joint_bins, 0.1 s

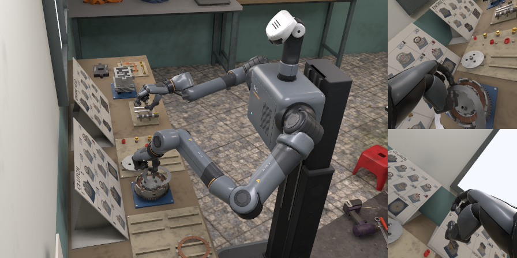R joints -33 59 8 127 6 -10 51, 513 -373 200, 65 12 -75, 75 12 66, 14, tips 17 25 108, 26 67 109, 6 44 75, -13 40 66. L joints 44 31 -53 107 42 -69 30, 543 -51 109, -8 -4 -100, -74 67 3, 2, tips 17 -31 108, 25 -55 108, 6 -44 69, -13 -41 61. Torso joints 708. Base. Camera 731 1221 1154, -23 -80 -55, -97 25 4

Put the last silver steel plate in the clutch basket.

128 128 128 128 128 128 128 37 128 128 128 128 128 128 128 128 128 128 128 128 132 124 127 122 133 129 123 0 128 128 128 128 128 128 128 128 128 128 128 128 128 128 128 128
